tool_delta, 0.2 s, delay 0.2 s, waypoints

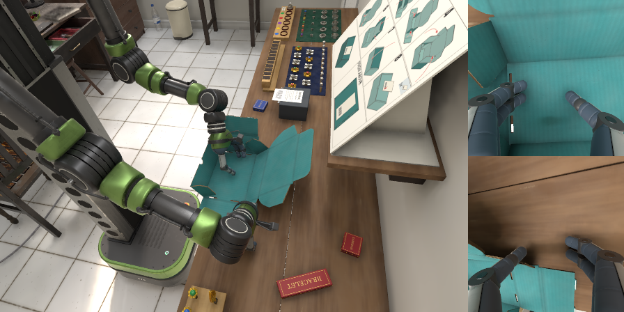R -16 753 364, 12 97 22, -22 24 -95, 61, tips 0 -40 146, 12 38 147, -12 38 147. L -60 758 623, 37 92 -9, -38 6 -92, 60, tips 0 39 145, 12 -37 146, -12 -39 147. Base. Camera 1581, -7 76 65, 100 9 0

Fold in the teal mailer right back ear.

R461486492505511497501t500499500i500501500m500500500 L495501506502498500510t500509502i500500500m500500501 B500500500
